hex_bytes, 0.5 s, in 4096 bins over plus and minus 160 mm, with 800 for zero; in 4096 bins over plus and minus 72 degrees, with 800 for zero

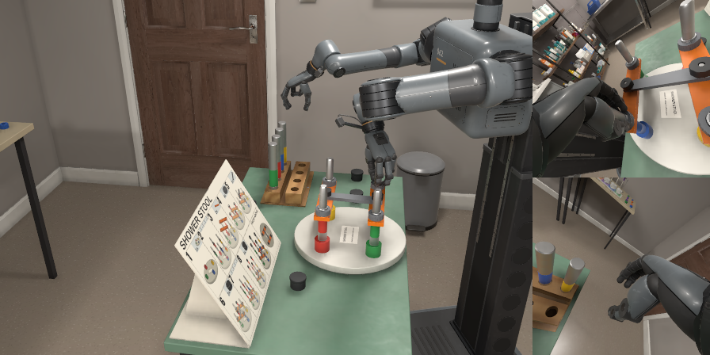R 93 682 1868, 0 100 1, -93 0 38, 49, tips 17 14 124, 26 79 124, 6 80 125, -13 41 67. L 298 744 1409, 0 100 0, -35 0 94, 20, tips 15 -30 122, 25 -63 124, 6 -70 124, -13 -41 61. Base. Camera 916, -1 46 89, 100 3 0

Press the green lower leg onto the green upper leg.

8008008008008008007DC8008008008008008008008008008008008008028017E27FB7FD915F287D78CD87480C79482C8007A18317FE7EF7CE800800800
